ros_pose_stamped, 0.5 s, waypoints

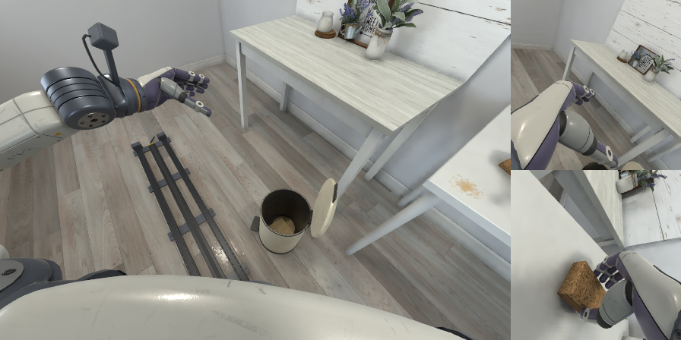R 553 -695 793, 23 -44 -87, 93 36 7, 54, tips 15 12 124, 20 82 125, 3 80 125, -12 73 122, -27 75 109. L 503 186 950, 30 -82 -49, -94 -33 -3, 96, tips 15 12 123, 21 -106 124, 4 -106 125, -13 -107 122, -28 -104 102. Base. Camera 122 12 1205, 59 9 -81, 15 -99 0
right_pose: {position: {x: 0.5535, y: -0.6951, z: 0.7930}, orientation: {x: 0.554, y: 0.791, z: -0.118, w: 0.230}}
right_gripper: {position: 0.0543}
right_thumb: {thumb_x: 0.0146, thumb_y: 0.0116, thumb_z: 0.1244}
right_index: {index_x: 0.0202, index_y: 0.0821, index_z: 0.1254}
right_middle: {middle_x: 0.0026, middle_y: 0.0796, middle_z: 0.1247}
right_ring: {ring_x: -0.0123, ring_y: 0.0734, ring_z: 0.1218}
right_little: {little_x: -0.0274, little_y: 0.0753, little_z: 0.1095}
left_pose: {position: {x: 0.5028, y: 0.1859, z: 0.9497}, orientation: {x: 0.700, y: -0.505, z: 0.419, w: 0.282}}
left_gripper: {position: 0.0960}
left_thumb: {thumb_x: 0.0150, thumb_y: 0.0120, thumb_z: 0.1231}
left_index: {index_x: 0.0211, index_y: -0.1056, index_z: 0.1242}
left_middle: {middle_x: 0.0040, middle_y: -0.1062, middle_z: 0.1253}
left_ring: {ring_x: -0.0126, ring_y: -0.1069, ring_z: 0.1215}
left_little: {little_x: -0.0281, little_y: -0.1044, little_z: 0.1022}
base: {forward: 0.0000, left: 0.0000, turn_left: 0.000}

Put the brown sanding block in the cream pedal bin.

right_pose: {position: {x: 0.5410, y: -0.5945, z: 0.8719}, orientation: {x: 0.535, y: 0.808, z: -0.112, w: 0.219}}
right_gripper: {position: 0.0393}
right_thumb: {thumb_x: 0.0183, thumb_y: 0.0486, thumb_z: 0.1154}
right_index: {index_x: 0.0199, index_y: 0.0597, index_z: 0.1214}
right_middle: {middle_x: 0.0041, middle_y: 0.0665, middle_z: 0.1228}
right_ring: {ring_x: -0.0123, ring_y: 0.0733, ring_z: 0.1218}
right_little: {little_x: -0.0274, little_y: 0.0751, little_z: 0.1095}
left_pose: {position: {x: 0.5036, y: 0.1852, z: 0.9498}, orientation: {x: 0.700, y: -0.505, z: 0.418, w: 0.282}}
base: {forward: 0.0000, left: -0.0001, turn_left: 0.000}
